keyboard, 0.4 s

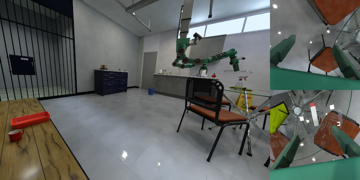R 1317 -127 1198, 27 94 -22, -58 -2 -82, 90. L 1303 -75 1761, 0 100 -3, 59 -2 -81, 104. Base. Camera 879, 1 19 98, 100 -7 0

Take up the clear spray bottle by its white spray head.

R> d21 f17 s20 e4 l2
